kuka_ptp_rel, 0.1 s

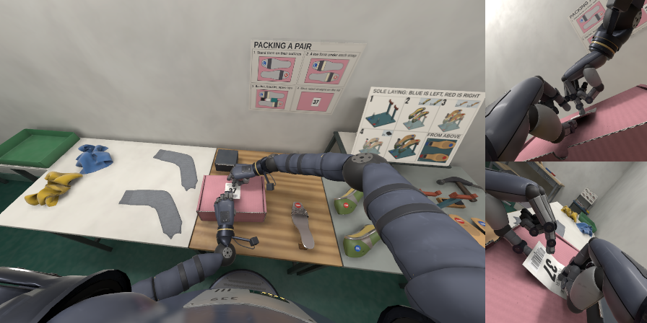R joints 73 9 -121 58 0 37 67, 513 88 125, -4 38 -93, -10 92 38, 0, tips 21 44 80, 18 45 123, 6 44 75, -10 40 66, -22 38 60. L joints -4 19 -55 94 -95 -65 115, 449 88 138, 85 4 -52, -51 -17 -84, 8, tips 15 -30 124, 15 -63 126, 6 -43 74, -10 -40 66, -21 -40 59. Torso joints 862. Base. Head 6 50. Camera 126 7 768, 63 6 -77, 10 -100 0

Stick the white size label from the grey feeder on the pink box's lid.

R: PTP_REL {A1 -0.02, A2 0.12, A3 0.01, A4 0.22, A5 -0.02, A6 -0.13, A7 -0.06}
R: SET_index({index_x -0.6, index_y 2.5, index_z 1.4})
L: GRIP(7.6)
